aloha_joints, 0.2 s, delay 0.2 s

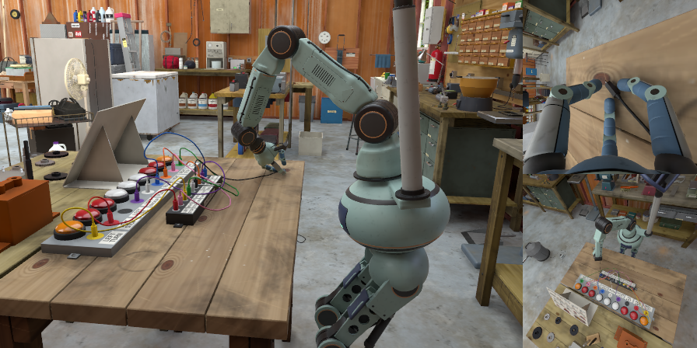R joints 20 39 112 -54 58 -24, 275 -309 20, -50 -58 -64, 42 48 -77, 28, tips 0 -22 147, 19 10 147, -19 11 147. Torso joints 266. Base. Camera 200 1369 464, 9 -96 -27, -100 -9 1
[0.357, 0.679, 1.955, -0.946, 1.011, -0.427, 0.20, 0.000, -0.022, 0.147, 0.019, 0.010, 0.147, -0.019, 0.011, 0.147, 0.266, 0.000, 0.000, 0.000]

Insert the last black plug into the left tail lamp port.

[0.358, 0.686, 1.954, -0.950, 1.006, -0.422, 0.13, 0.000, -0.016, 0.146, 0.015, 0.009, 0.146, -0.014, 0.009, 0.146, 0.266, 0.000, 0.000, 0.000]
